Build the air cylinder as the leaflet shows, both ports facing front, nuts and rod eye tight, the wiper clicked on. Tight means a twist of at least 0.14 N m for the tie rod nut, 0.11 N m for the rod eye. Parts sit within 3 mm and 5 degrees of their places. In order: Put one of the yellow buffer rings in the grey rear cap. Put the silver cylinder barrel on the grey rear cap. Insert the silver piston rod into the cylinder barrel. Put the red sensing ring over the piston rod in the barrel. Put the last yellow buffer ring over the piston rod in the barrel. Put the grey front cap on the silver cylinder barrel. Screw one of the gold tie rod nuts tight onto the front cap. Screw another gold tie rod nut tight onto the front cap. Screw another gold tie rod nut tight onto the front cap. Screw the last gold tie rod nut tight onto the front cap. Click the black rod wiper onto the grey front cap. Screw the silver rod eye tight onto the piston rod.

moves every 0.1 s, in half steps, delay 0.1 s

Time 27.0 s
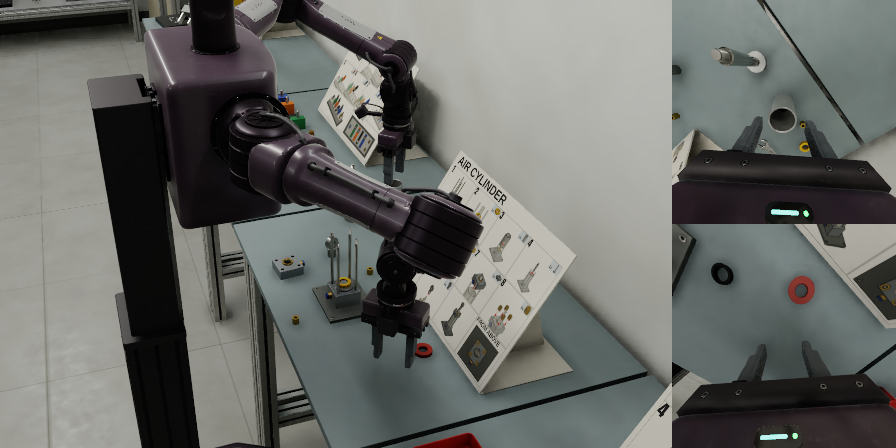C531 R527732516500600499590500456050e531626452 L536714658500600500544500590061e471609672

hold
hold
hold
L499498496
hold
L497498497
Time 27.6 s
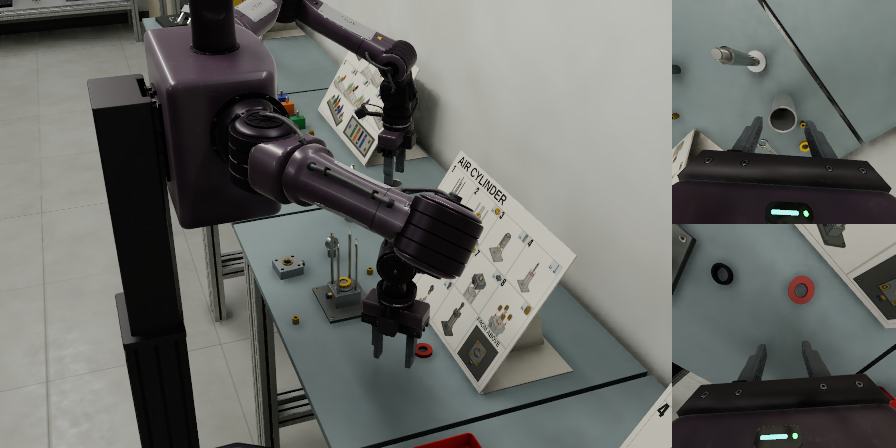C531 R527732516500600499590500456050e531626452 L536714658500600500544500590061e471609672

hold
hold
L496514499
L496532499
L496542499
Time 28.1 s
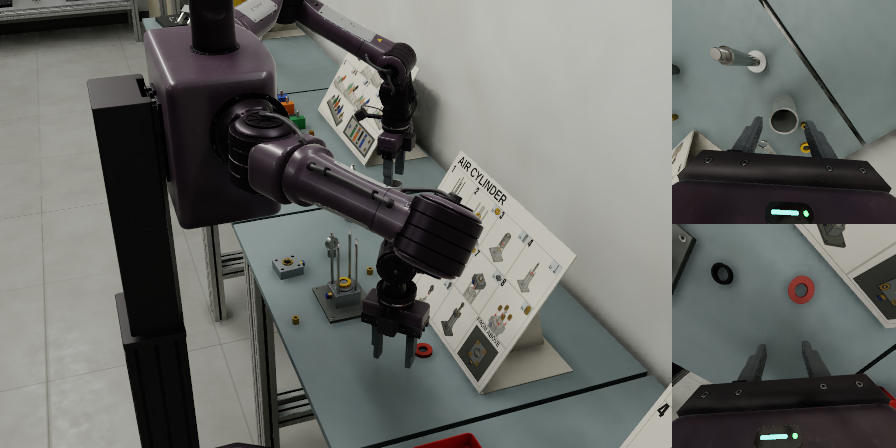C531 R527732516500600499590500456050e531626452 L536715657500600500544500590061e471610672

L498542499499500498500
L498534499
L498524499
L498512499
hold
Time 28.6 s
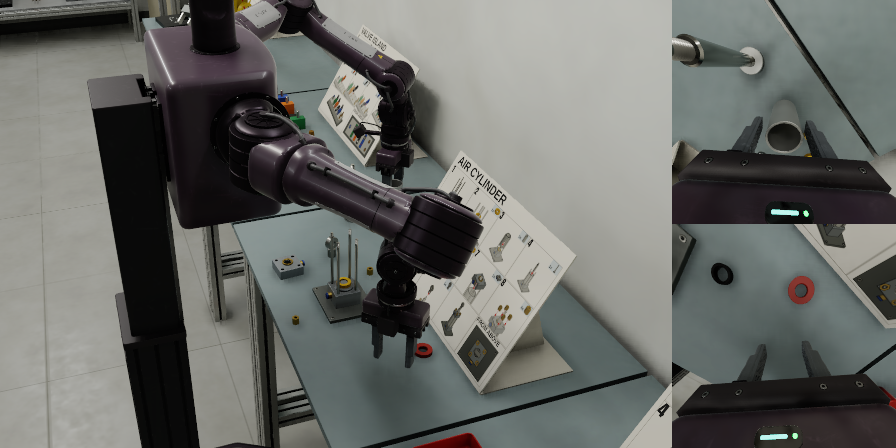C531 R527732516500600499590500456050e531626452 L535726657500600500544500590061e474615672

hold
L498498501500500500460
L498498501500500500460
L498498499500500500460
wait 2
L498500499500500500460
L498500499500500500490
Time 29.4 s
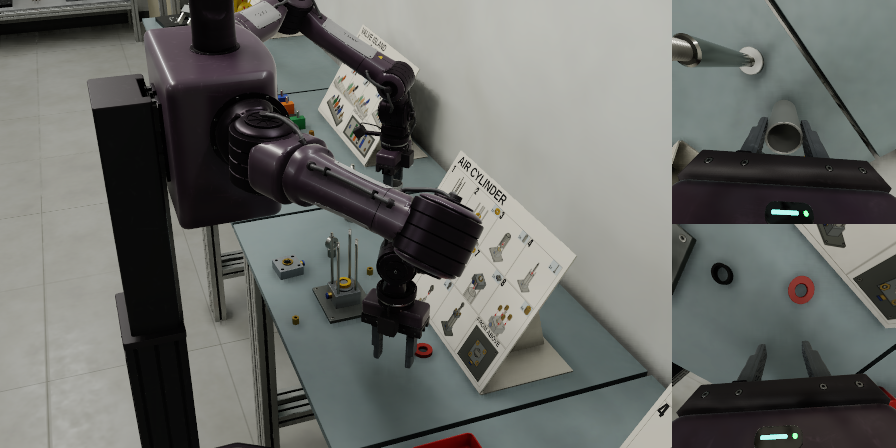C531 R527732516500600499590500456050e531626452 L535726657500600500545500590045e474615672

L498500499500500500490
L498500501500500500490
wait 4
L497474497502504499500
L495448489502510499500
L486430460500518500500
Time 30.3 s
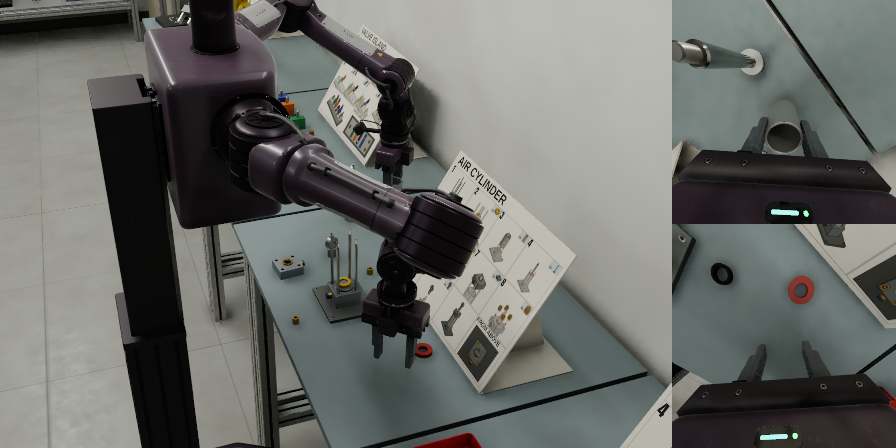C531 R527733516500600499590500456050e531626452 L535722657501600500547499588045e473614672

L474424431498522501500
L469426413500522500500
L466434406500522500500e505468490
L465440402500524500500e513466486
L463444400500524500500e518470482
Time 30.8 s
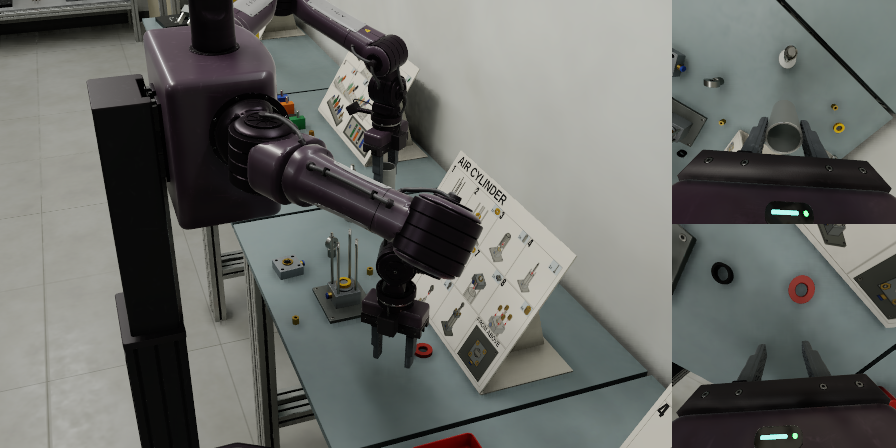C531 R527732516500600499590500456050e531626452 L528703636501600500564499577045e470606672

L460446399498524501500e524470476
L460448399499524502500
L460450399500524500500e536454460
L460452397500524500500e538446451
L460454397498522501500e539456447
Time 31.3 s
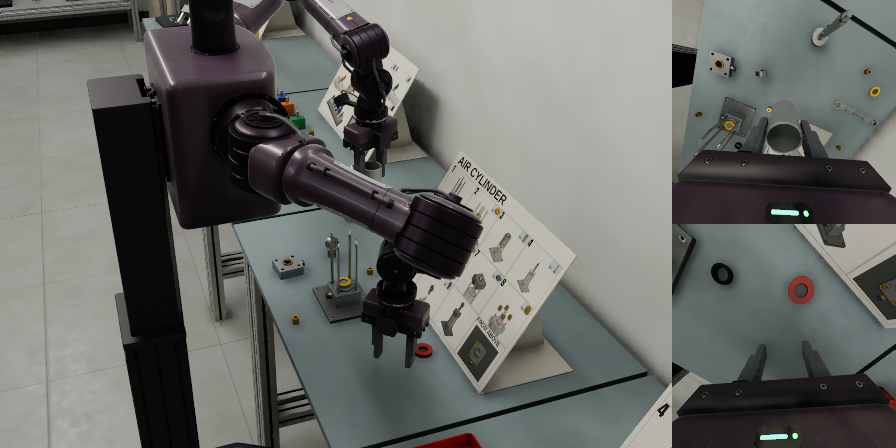C531 R527732516500600499590500456050e531626452 L518689608501600500580499560045e476595666

L459460395499522502500e544468443
L459466393498524501500e548474436
L460474393498524501500e552478429
L465486400498522501500e549484425
L471498415498518501500
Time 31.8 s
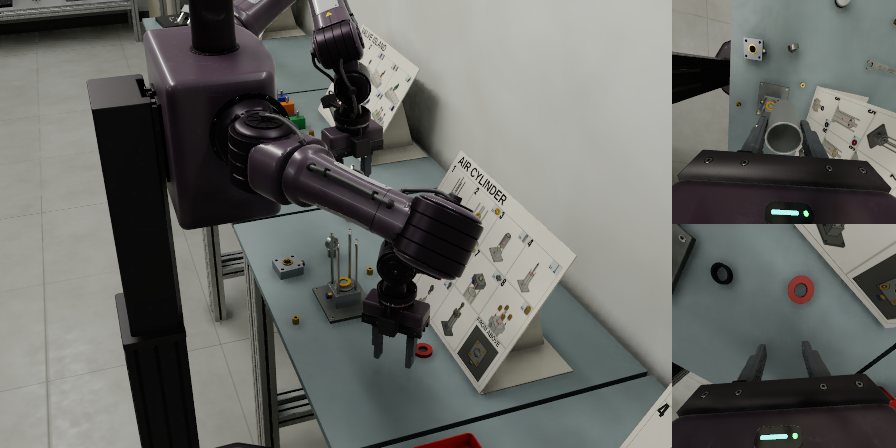C531 R527732515500600499590500456050e531626452 L508680579501600500591499541045e489585648

L481512447500514500500
L490522480500510500500
L495516497
hold
hold
